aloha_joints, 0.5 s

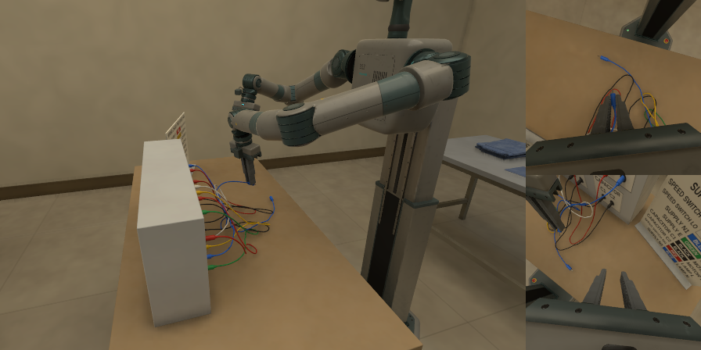R joints 9 65 -5 126 70 -88 6, 493 -420 244, 30 18 -94, 50 -87 -1, 34. L joints 74 -3 -95 78 86 -79 -75, 513 -164 144, -18 -8 -98, -41 91 0, 12. Torso joints 906. Base. Camera 826 902 646, -30 -87 -40, -95 32 1
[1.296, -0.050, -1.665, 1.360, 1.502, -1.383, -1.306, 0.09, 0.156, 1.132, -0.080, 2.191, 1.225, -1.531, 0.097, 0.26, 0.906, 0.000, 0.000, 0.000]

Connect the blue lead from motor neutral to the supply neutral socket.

[1.309, 0.020, -1.611, 1.468, 1.483, -1.345, -0.837, 0.00, 0.156, 1.132, -0.080, 2.191, 1.225, -1.531, 0.097, 0.26, 0.906, 0.000, 0.000, 0.000]
